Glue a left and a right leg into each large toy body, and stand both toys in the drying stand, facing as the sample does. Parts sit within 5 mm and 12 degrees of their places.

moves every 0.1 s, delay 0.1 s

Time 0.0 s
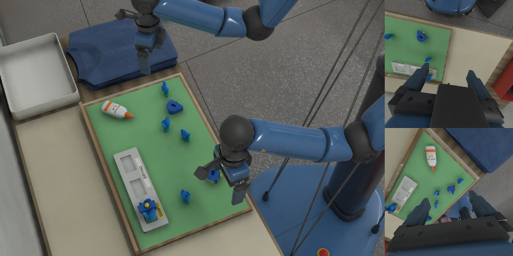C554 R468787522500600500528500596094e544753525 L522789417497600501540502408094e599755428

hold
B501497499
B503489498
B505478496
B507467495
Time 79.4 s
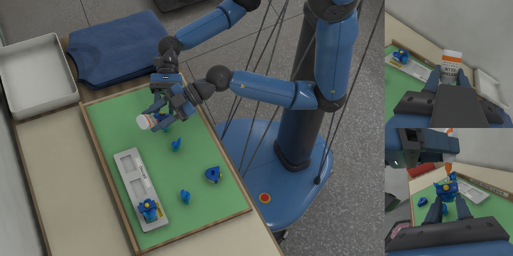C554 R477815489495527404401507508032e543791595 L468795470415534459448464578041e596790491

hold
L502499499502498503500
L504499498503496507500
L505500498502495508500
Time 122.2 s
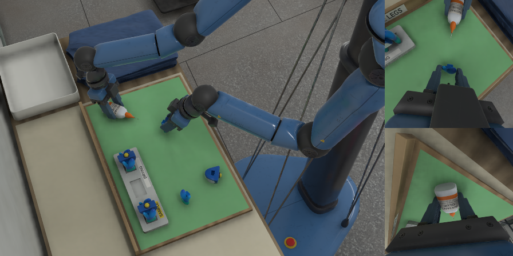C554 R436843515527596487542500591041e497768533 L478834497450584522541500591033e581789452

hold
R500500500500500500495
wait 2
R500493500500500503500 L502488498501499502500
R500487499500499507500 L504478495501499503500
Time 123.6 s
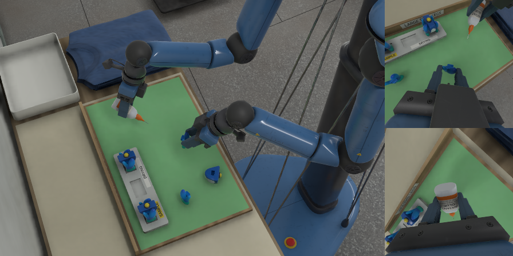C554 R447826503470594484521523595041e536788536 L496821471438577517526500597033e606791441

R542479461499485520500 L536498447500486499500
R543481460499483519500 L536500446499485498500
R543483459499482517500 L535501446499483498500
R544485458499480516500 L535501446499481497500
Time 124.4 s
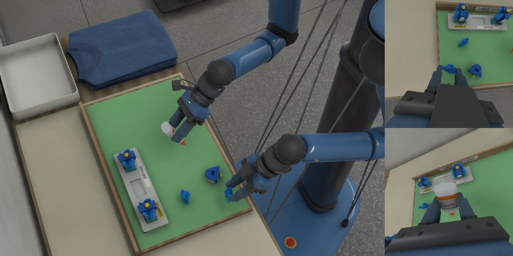C554 R489811466442566453452519586041e569789557 L528821426442580487477499597033e639782453

R546500456498477514500 L505501491499495499500
R538507464499480511500
R526514476501486507500
R514517487501492504500
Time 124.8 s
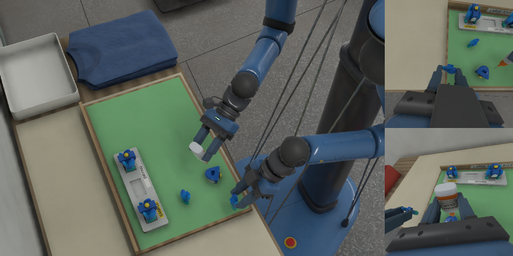C554 R505812452447556437429511570041e567789562 L529821423443581484472500596033e640782453

R505513495
R501508500
R500504500
R499502500
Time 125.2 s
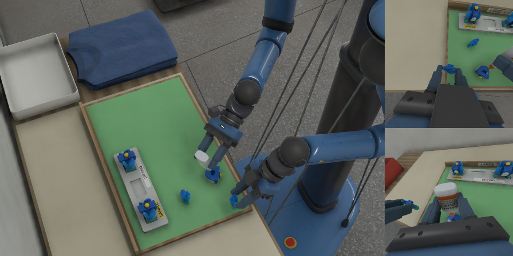C554 R507817450448555435426509566041e566789563 L529821423443581484472500596033e640782453

hold
R500500500
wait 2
R501503501
R501506501
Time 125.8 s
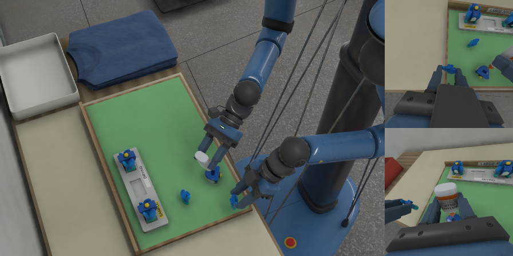C554 R507817450448555435426509566041e566789562 L529821423443581484472500596033e640782453

R502507501
R502506501
R501504501
R501502501
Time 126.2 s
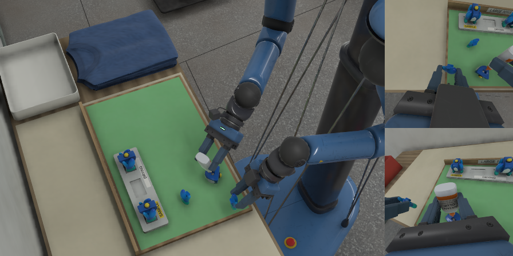C554 R507820450448555435426509567041e566788563 L529821423443581484472500596033e640782453

hold
hold
hold
R500490500 L499500501495508500500
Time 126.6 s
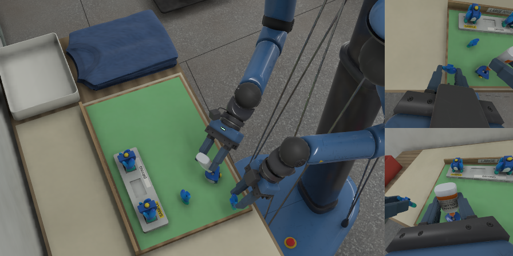C554 R508820450448555435426509567041e566788563 L529821423443581484472500596033e640782453

R497479501500501499500 L497499504488517499500
R484470505498508496500 L496499509480527499500
R469466511496517493500 L494499513474535499500
R456470517495523490500 L493499515472539499500
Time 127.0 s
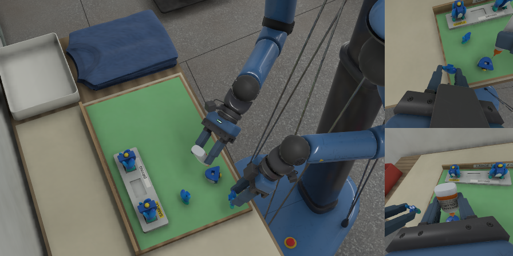C554 R503811452445556438432514572041e566789562 L528821426439578484503523597033e641781452

R447476520496526489500 L492499516470540499500
R443482521497527488500 L492500517469540500500
R443485521497528487500 L492501517468540501500
R443488522498528486500 L492501517467539501500
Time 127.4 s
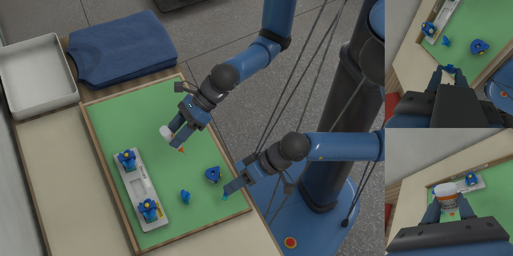C554 R480801460436564458468528591041e562791549 L524821433432572489554560559033e644780447

R444490522499527486500 L492500518467538502500
R445491521500526485500 L492501518466537503500
R449492520500524484500 L492502518465536503500
R462494515501519486500 L492502518465535504500
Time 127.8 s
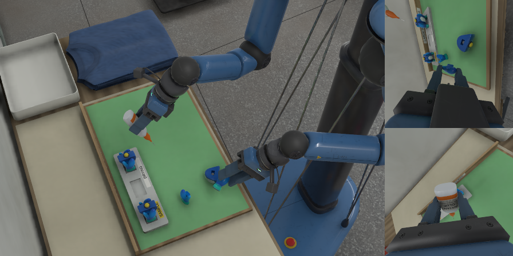C554 R456797469440578482512531594041e545790530 L521822441425566494566574486033e645780442

R476497510501513490500 L492503518464535505500
R489498505501507495500 L493504518463535505500
L494505518463534506500
L494508517463532506500
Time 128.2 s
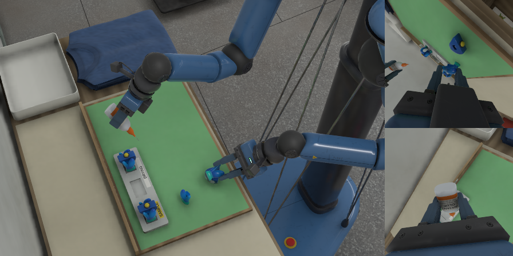C554 R446796473449585492531527591041e531785521 L517823449419559501536550421033e644780437

L494510515464530506500
L495512511470524505500
L497514507479517503500
L499512504489509501500
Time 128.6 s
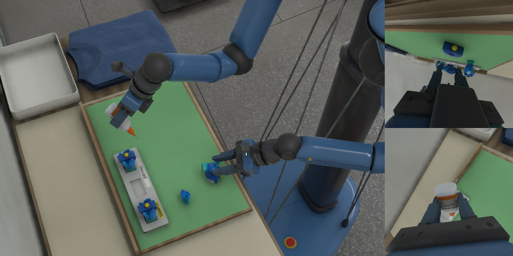C554 R447796473448585492531527591041e531785521 L515829455416554507494503400033e641782435

L500509501496503500500
L500505500
L501503500
hold
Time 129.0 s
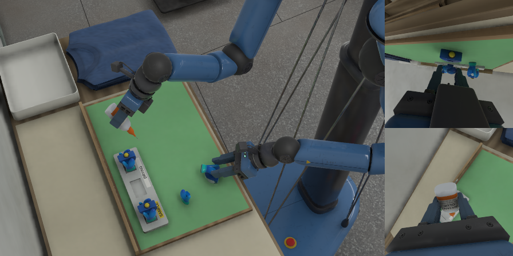C554 R447796473448585492531527591041e531785521 L514832455417555507491499400033e640782435

L500500500
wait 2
L500503501
L501506501501500500500
L501508501
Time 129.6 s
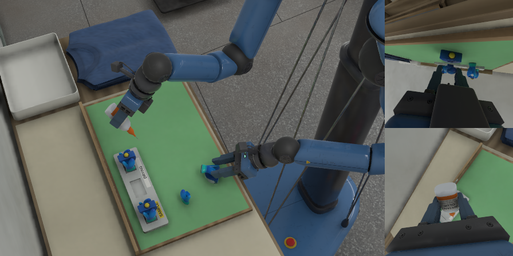C554 R447796473448585492531527591041e531785521 L514833455417555507491499400033e640782435

L500507500
L499505500
L499503500
R500500501
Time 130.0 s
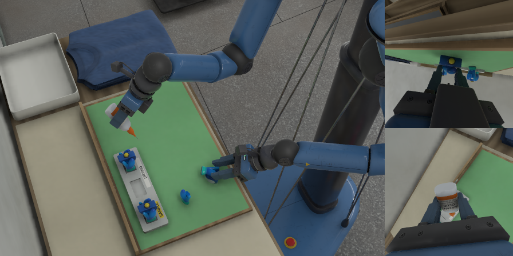C554 R447796473448585492531527591041e531785521 L514835455416554508491500400033e639782435

hold
hold
hold
hold
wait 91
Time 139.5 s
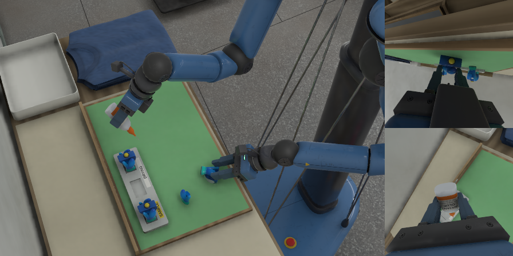C554 R447796473448585492531527591041e532785521 L514835455416554508491500400033e639782435

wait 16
R496492504499500501500 L500492500502498500500
R492482510497501503500 L497480500507495500500
R488471515496501505500 L486469501521489501500
R487467517495501506500 L476466503534482501500
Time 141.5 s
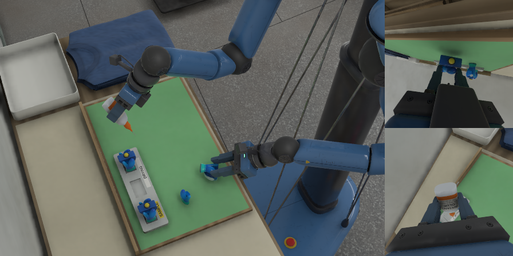C554 R444790476446583490531531590041e531785521 L513830455416553508497509400033e639782435

R494477508496500504500 L468469503541478500500
R501492497499498502500 L465474503544479498500
R504500492 L463477503545480497500
R504502494 L462479503546481496500
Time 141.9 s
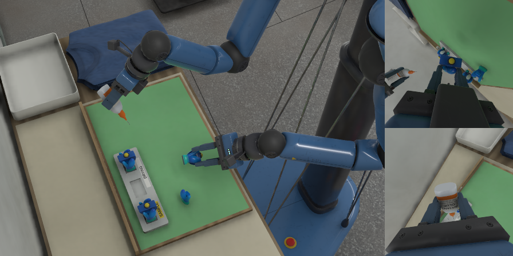C554 R442783478442580486528536589041e529784522 L499817457413547513525566429033e631786439

R503501497 L462482504546482495500
R502501499 L461483504546484493500
L461483504546485492500
R500500500 L462484504546486490500
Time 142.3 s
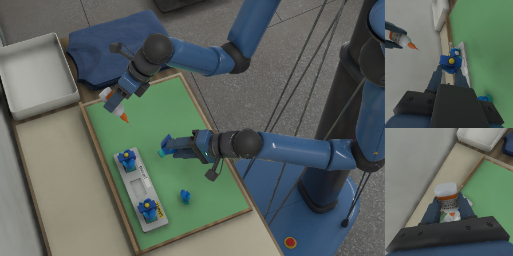C554 R444783477442580486528536589041e530784522 L479808458412542523544590506033e611791443

L463486504545488488500
L466487503542489488500
L475490502534492490500
L484494502524495492500
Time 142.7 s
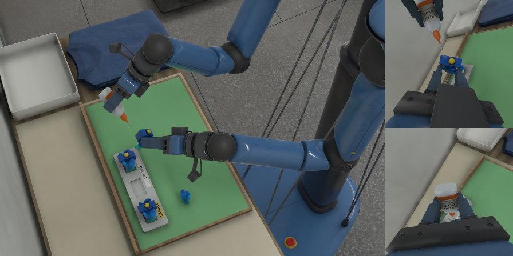C554 R443783477442580486528536589041e530784522 L466803459414539533551564558033e597791443

L491496501514497495500
L496498501508498497500
L500499500504499499500
L501500500502499499500
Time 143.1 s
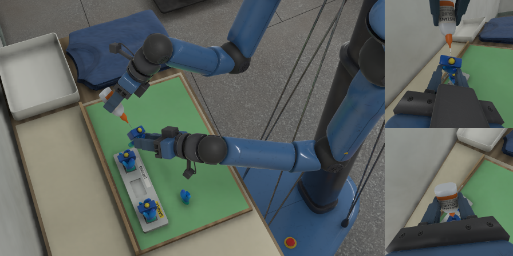C554 R443783477442580486528536589041e530784522 L462802460415538537552547572033e591791442

L500500500
hold
hold
hold
R501502497
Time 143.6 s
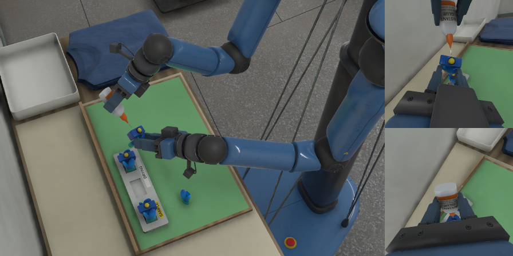C554 R443783477442580486528536589041e530784522 L462802460415538537552545572033e591791442

R502504495500499500500
R504505495
R504505496
R503503498
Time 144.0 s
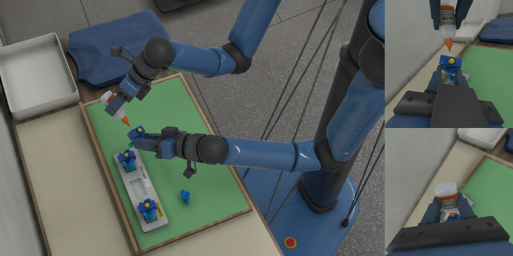C554 R445785475442580486527536589041e530785522 L462802460415538537552545572033e591791442

R502501499
hold
hold
hold
R494495507
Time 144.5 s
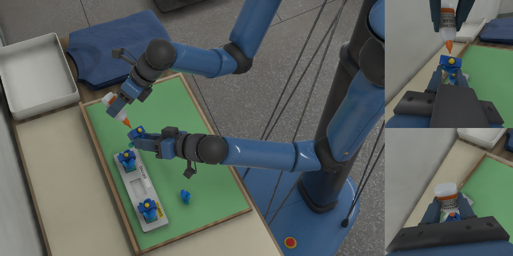C554 R445786474442580486527536589041e531785522 L462802460415538537552545572033e591791442

R488490516
R483491526499501500500
R481498533500502498500 L501500499
R484517538501501494500 L504501490497500500500
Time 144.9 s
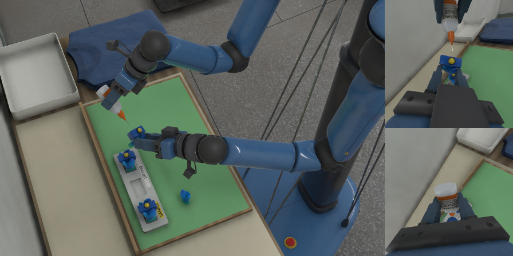C554 R440783481442580485528536589041e528784523 L462802460415538537552545572033e591791442

R489537540502500489500 L508502478494499499500
R494549538503499485500 L513504463492497498500
R498554534502499483500 L518506450490496497500
R500556530501499482500 L520507443489495497500
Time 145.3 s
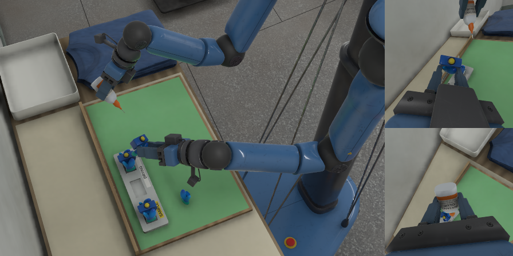C554 R435797497455588488533529590041e526785530 L466803450415542532551550570033e594791442

R501557527500498481500 L520507441490494496500
R502558525499498478500 L521507441490493495500
R502556522498499476500 L520507443490493494500
R502544515499500477500 L518506449492494494500
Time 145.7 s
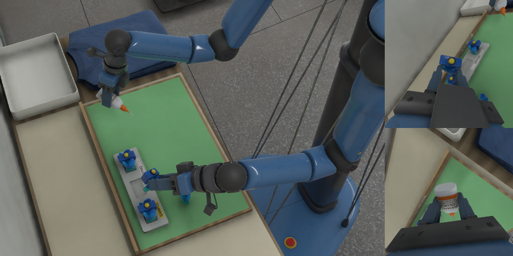C554 R435823510484598487538518591041e520783534 L475806425416551518549557565033e598791442

R502532508500500479500 L515505455494495495500
R502525505501500481500 L515505457494496495500
R502517503501500485500 L517506452493496494500
R502510501501500490500 L518506450493496493500
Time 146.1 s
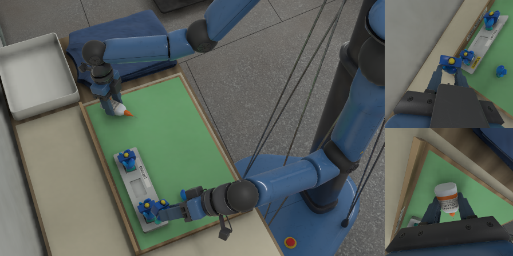C554 R435839514517598487542505591041e504773534 L483809405420559507549560563033e597791441

R502506500501500495500 L515504461495498494500
R501504500500500498517 L510502474496499496500
R501503500 L505500487
L502500497499500499500
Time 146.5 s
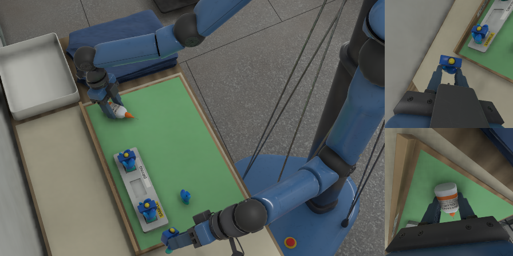C554 R436843515527595487542500591041e497767533 L489811387425566499552561560033e593791437

L500500501
hold
hold
hold
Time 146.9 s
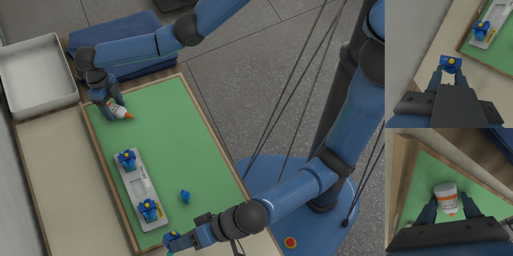C554 R436843515527595487542500591058e497767533 L489811386425567498553561559033e593791437

hold
R498490501
R496480502500500502493
R495478500500499508500
R499479496499497515500
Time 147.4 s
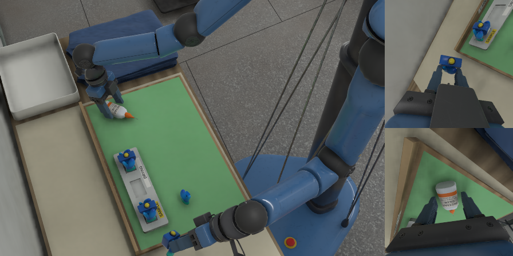C554 R435839515525596487542501591058e498768533 L489811386425567498553561559033e593791437

R509478483500493519500
R520477470501488519500
R526479460502484517500
R530482454503483513500
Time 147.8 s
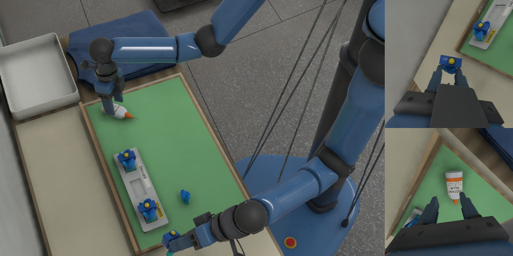C554 R440828506499599489527511596051e519782531 L489811387425567498553561559033e593791437

R532486452503483510500
R533489452503482508500
R534490452504482506500
R534491452504482505500
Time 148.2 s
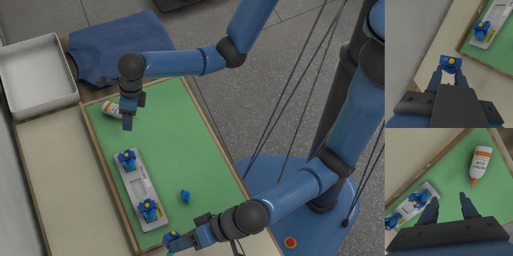C554 R454822485486599492499508600051e531786526 L489811386425567498553561559033e593791437

R534493452504481504500
R535495452504481504500
R535496452505482503500
R534497452506483502500
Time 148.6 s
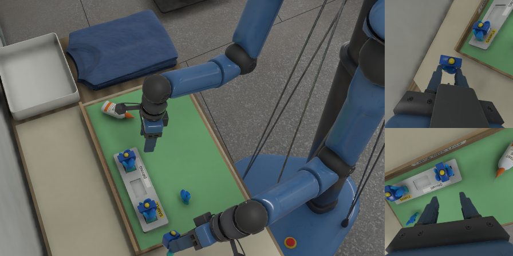C554 R470819464481598494471500596051e536786519 L489811386425567498553561559033e593791437

R534498452507483502500
R534500452507483502500
R534504454510483500500
R532508457513485499500
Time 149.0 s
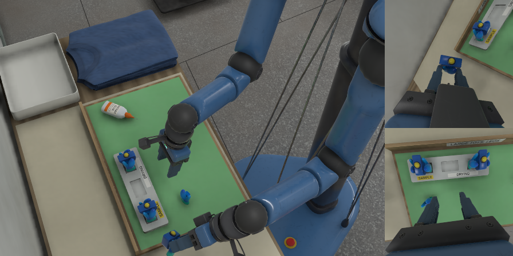C554 R485819443478598501447488584051e538782507 L489811386425567498553561559033e593791437

R524511467514488498500
R514513481513493497500
R506511492509497497500
R501507499504499499500
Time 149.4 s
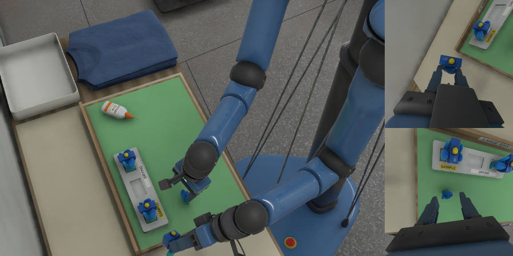C554 R494824431480596518435474571051e537774493 L489811386425566498553561559033e593791437

R499504502501499500500
R499503501
hold
R500500500
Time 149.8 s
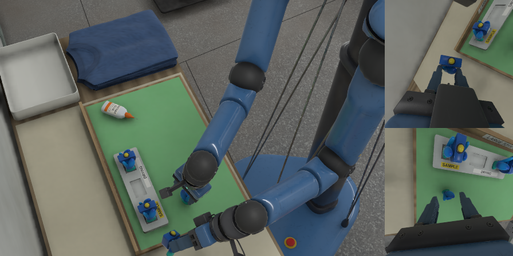C554 R494826431480596520434472570051e537774493 L489811387425567498553561559033e593791437

hold
hold
R499509502500501499500
R497519504500502499500
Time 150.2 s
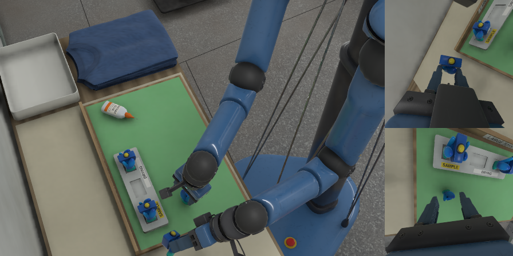C554 R494826431481596519434473570051e537774493 L489811386425567499553561559033e593791437

R496524505
R496524505
R497517504
R498509502
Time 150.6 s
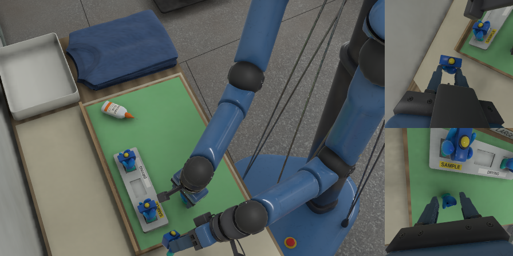C554 R492837433482596520435473571051e536774494 L489811386425567498553561559033e593791437

hold
hold
R500499500500500500460
R500500500500500500460
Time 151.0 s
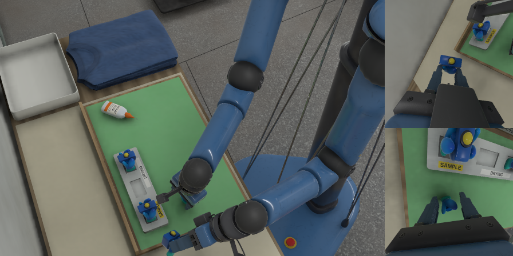C554 R492838433482596520435473571051e536774494 L489811386425567498553561559033e593791437

R500500500500500500460
R501499500500500500460
R501499500500500500466
R500500500
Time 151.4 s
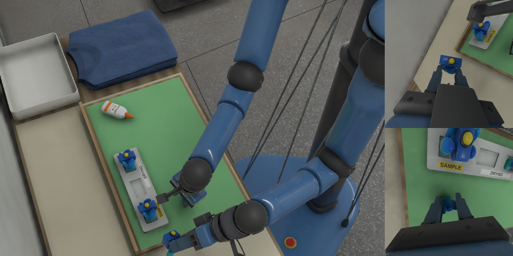C554 R492838433482596520435473571033e536774494 L489811386425567498553561559033e593791437

hold
hold
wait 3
R500491500498501501500
R498482500494504503500
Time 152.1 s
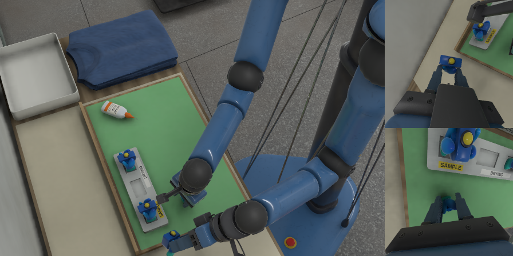C554 R492838433482596520435473571033e536774494 L489811386425567498553561559033e593791437

R490478502486515506500
R482477505478526508500 L499499502
R474478507476534506500 L494499510499502500500
R468481508477540503500 L488500519499505499500
